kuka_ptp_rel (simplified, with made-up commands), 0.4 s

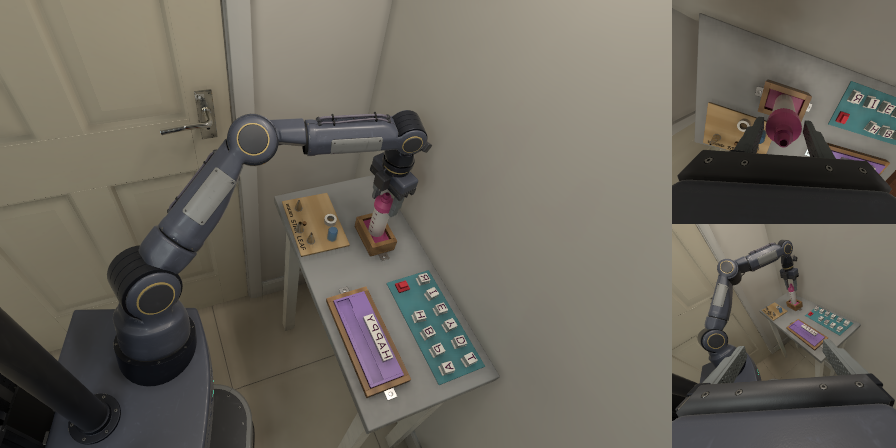R joints 4 -12 -6 98 42 88 101, 344 -179 395, 21 86 -46, 94 -31 -14, 110. L joints 33 45 39 48 -46 92 -155, 572 437 150, 0 0 -100, 51 -86 0, 56. Torso joints 433. Base. Camera 307 -240 944, 14 60 -79, 99 -8 11

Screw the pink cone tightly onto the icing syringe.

L: PTP_REL {A1 -2.23, A2 -1.47, A3 -6.61, A4 0.51, A5 4.79, A6 -2.00, A7 39.26}
